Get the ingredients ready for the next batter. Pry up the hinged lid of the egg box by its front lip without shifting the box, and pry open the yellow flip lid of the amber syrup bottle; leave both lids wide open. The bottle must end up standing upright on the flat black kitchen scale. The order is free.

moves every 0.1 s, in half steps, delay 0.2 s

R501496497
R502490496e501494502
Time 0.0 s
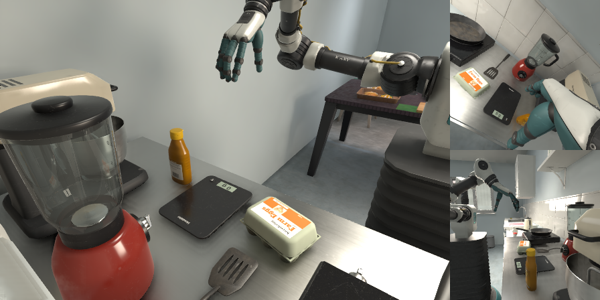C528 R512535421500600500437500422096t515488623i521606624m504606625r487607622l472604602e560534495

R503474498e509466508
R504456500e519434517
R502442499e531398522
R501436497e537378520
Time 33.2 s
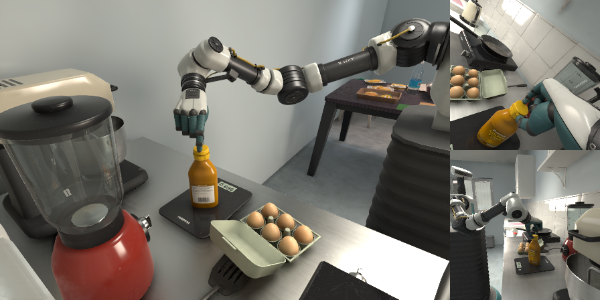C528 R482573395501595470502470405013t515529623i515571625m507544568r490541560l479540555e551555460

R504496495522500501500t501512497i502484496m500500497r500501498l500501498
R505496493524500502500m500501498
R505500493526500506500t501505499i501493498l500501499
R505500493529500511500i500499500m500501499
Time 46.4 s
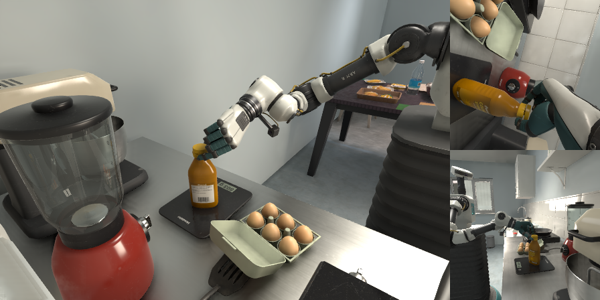C528 R484577394414550498503500400017t515523625i516566626m507544569r490541561l479540555e568573480

R503494501504502500500t498504500
R503492498510502501500i500497500m499500501r500500502
R503492498512500500500l501500501
Rm500500501
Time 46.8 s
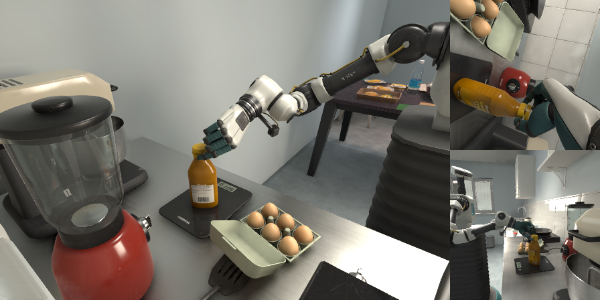C528 R484577394414550499502502400017t517523625i515567625m507544571r490540563l478540557e568573480

R503494498m500500501
Rt497504499
Rm500500501
hold
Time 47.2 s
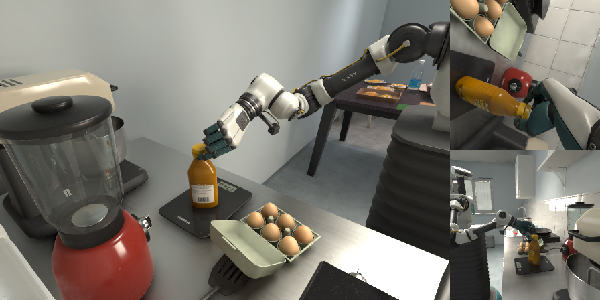C528 R484577394414550501503506400017t518523625i515567626m506543572r491540564l479540558e568574477

hold
R503494501505500501500
R503492498513500502500
hold
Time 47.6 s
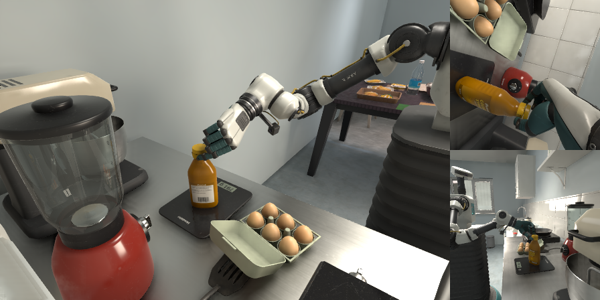C528 R484577394414550501502507400016t517524625i515567626m506543572r491540564l479540558e568575477

R503494498
hold
hold
hold
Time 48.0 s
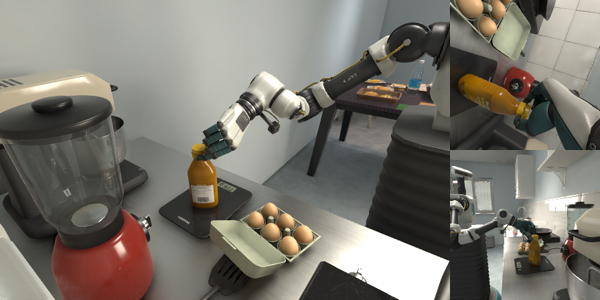C528 R484576394413550503502511401017t518523625i515567626m506543572r491540564l479540558e568576474

hold
R504494500
hold
hold
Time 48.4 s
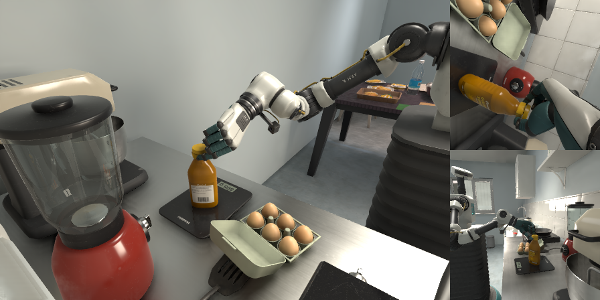C528 R484576394413550503502511401017t518523625i515567626m506543572r491540564l479540558e568576474

hold
hold
R504492500507500500500
R503492498512500500500
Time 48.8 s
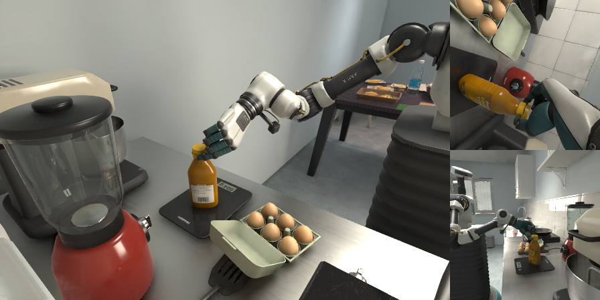C528 R484576394413550503502511401017t518523625i515567626m506543572r491540564l479540558e568576475

R503492498
hold
hold
hold
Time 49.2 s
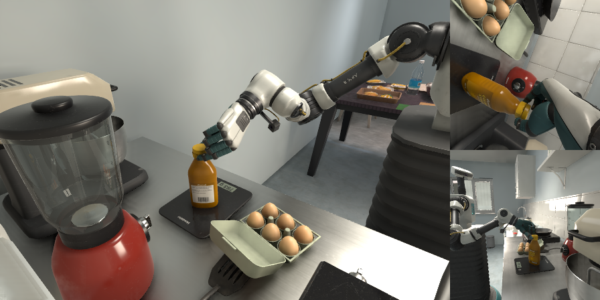C528 R484576394413550506503516401017t515523625i515568626m506543572r491540564l479540558e568577472

hold
hold
hold
Rt502509499
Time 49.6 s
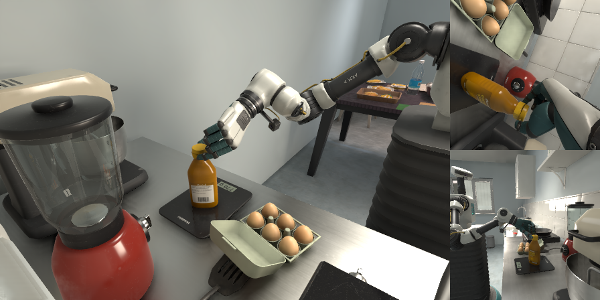C528 R484575394413549506503516401023t513519625i515571627m506543573r491540564l479540558e568577472

hold
hold
hold
hold
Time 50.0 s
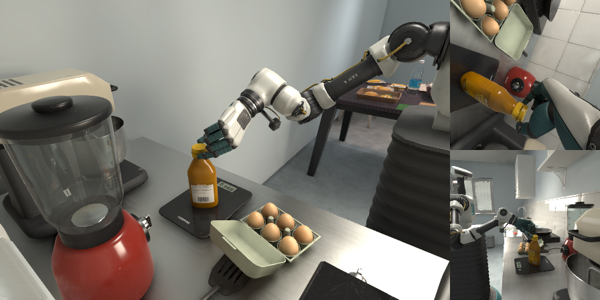C528 R484575394413549506503516401023t509518625i515569626m506543573r491540564l479540558e568577472

hold
hold
hold
hold
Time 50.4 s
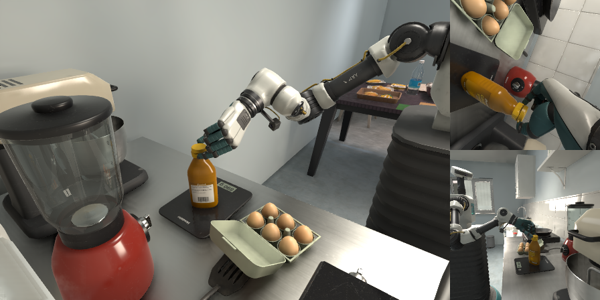C528 R484575394413549506502517401023t509518625i515569627m506543573r491540564l479540558e568577472

hold
hold
hold
hold
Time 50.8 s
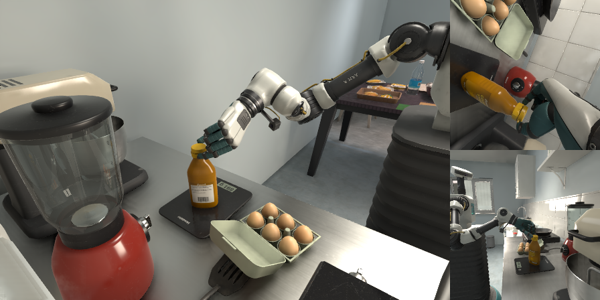C528 R484575394413549506502517401023t509518625i515569626m506543573r491540564l479540558e568577472

hold
hold
hold
hold
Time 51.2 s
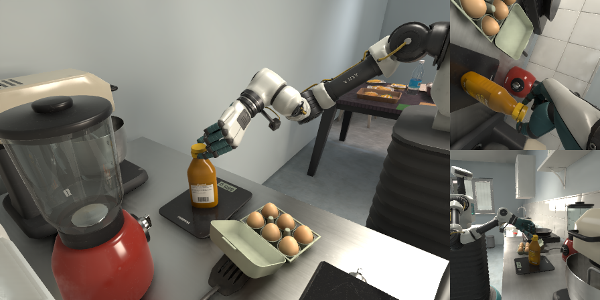C528 R484575394413549506502516401023t509518625i515569626m506543573r491540564l479540558e568577472

hold
hold
hold
hold
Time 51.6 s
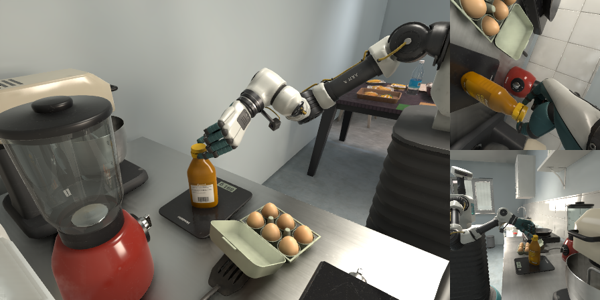C528 R484575394413549506502517401023t509518625i515569627m506543573r491540564l479540558e568577472

hold
hold
hold
hold
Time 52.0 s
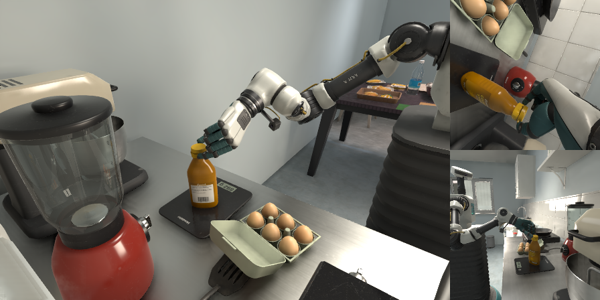C528 R484575394413549506502516401023t509518625i515569626m506543573r491540564l479540558e568577472

hold
hold
Rt506508500l500500501
Rt506504500i500500499m500500501r500500501
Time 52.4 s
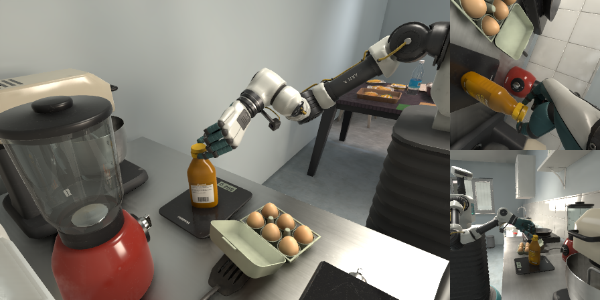C528 R484575394413549506502517401023t509518625i515569626m506543573r491540564l479540558e568577472

Rt506499500i500507499
Rt506496500i500510499m500500502r500500502l500499501
Rt506496500i500510500
Rt506497500i500505500
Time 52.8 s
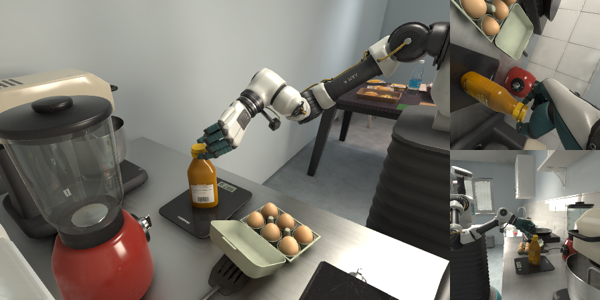C528 R484575394413549506502516401026t510517625i515572626m506543573r491540565l479540559e568577472

Rt503499500
Rt501500500
R503498501496500500500t499501500
R501500502487500501500
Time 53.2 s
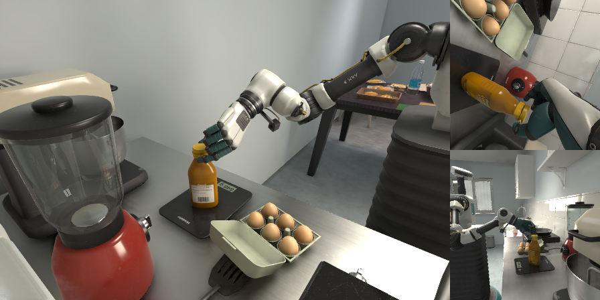C528 R484576394413550506503516401033t516513625i515579626m506543575r491540566l479539560e568577472

R502502503479500500500
R502500503477500500500
R503500501481500499500
hold
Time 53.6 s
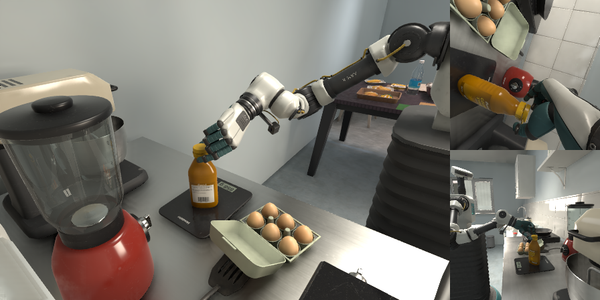C528 R484577395413550500502504400032t515514625i515579626m506543575r491540566l479539560e568573479

hold
hold
hold
hold
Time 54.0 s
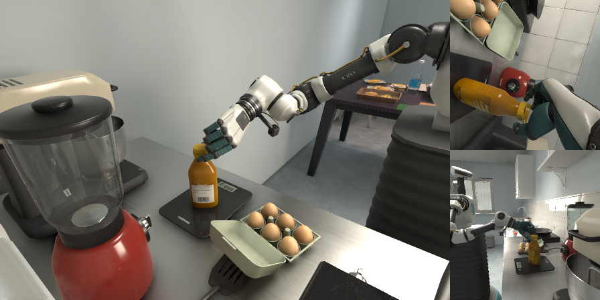C528 R484577394414550498502500400032t515514625i515579626m506543575r491540566l479539560e568572481

R502498499
R502500499
hold
hold
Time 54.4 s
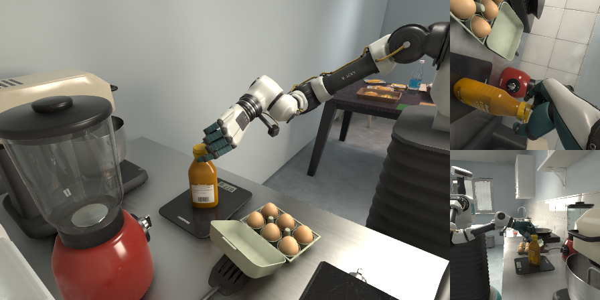C528 R484577394413550498502500400032t515514625i515579626m506543575r491540566l479539560e568573481

hold
hold
Rt500501500i500499500
R502496496t500505499i501495499m500500499r499500499
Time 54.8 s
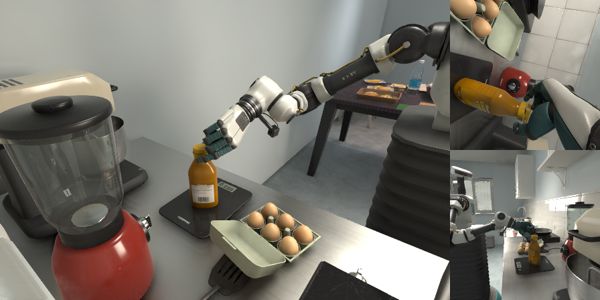C528 R484577394413550498502500400032t515514625i515579626m506543575r491540566l479539560e568573481

R501498495t501515498i502485498m500500497r499500497l500501498
Rt500510500i500490500m499500500r499500500l500501500
Rt499510501i499491501m500500501r500500501l500500501
Rt500512498i500489498m500501500r501500500l501500500
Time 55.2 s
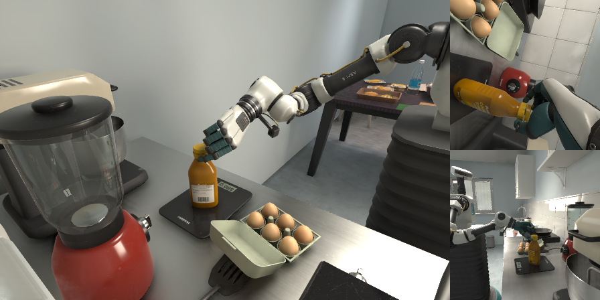C528 R484578394414550498502500400017t516524624i516569625m506543573r490540565l478540558e569574480

Rt502530489i504471489m500500497r500500497l500500497
Rt504542481i507460480r500500497l501500497
Rt503537483i507466483m500500497r500500497l501500497
Rt502531485i506471485m500500497r500500497l501501498
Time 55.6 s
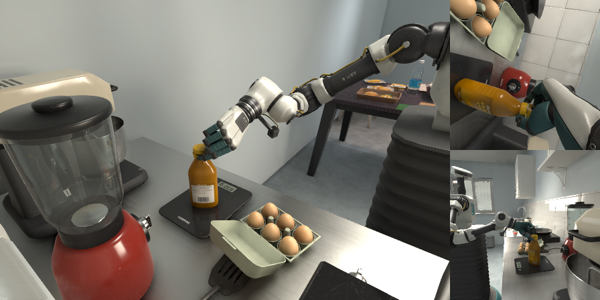C528 R483578394414550498502500400001t518535622i516559623m506543570r490540563l479539557e569574480

Rt501525489i504477489m500500497l501500498
Rt500519493i503483494m500500497r500500497l500500498
Rt499513496i501490497m500500497l500500498
Rt497509498i501493499m500500497r500501497l500500498
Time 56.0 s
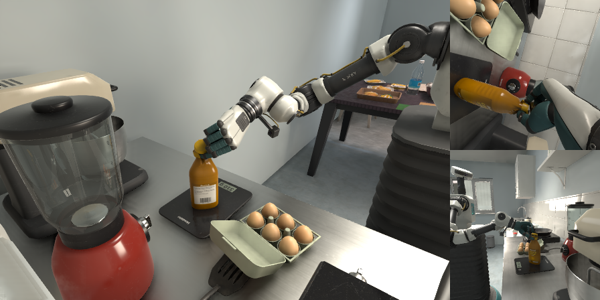C528 R484577394413550498502500400000t519535623i516557623m506544567r490540561l479540555e569574480

Rt497506499i501494499m500500497r500501497l500501498
Rt497504499i501496499m500501499r500501498
R501498497504500500500m500501501r499502500l500501500
R501496497516500500500t498507498m500500503r499501502l500500502
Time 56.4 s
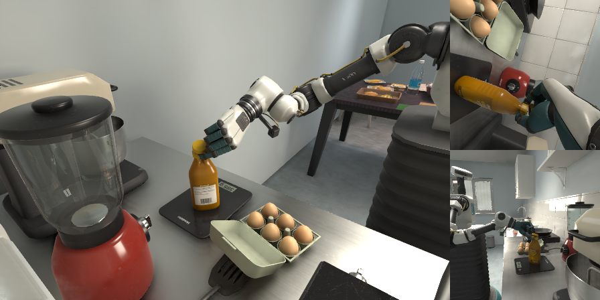C528 R484577394413550498502500400006t518530625i516560625m506544564r490541557l479540552e569574480

R500494496526500501500m500500503
R501494495531500501500t498506499i500497500m500500503r500499502l501499502
R501494495531500501500t498505499m500500503r500499502l501499502
R501494495531500501500i500497500m500500503r500499503l501499502
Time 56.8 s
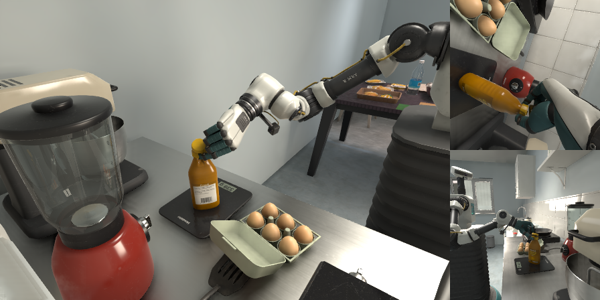C528 R483577394413549505502514401008t518530625i516561625m506544567r490541559l478540554e568578472

R502494496531500501500t497505499i500497500m500500503l500500502
R502494496532500500500i500498500r500500502l500500502
R502496496528500500500t497505499m500500502r500500502
hold
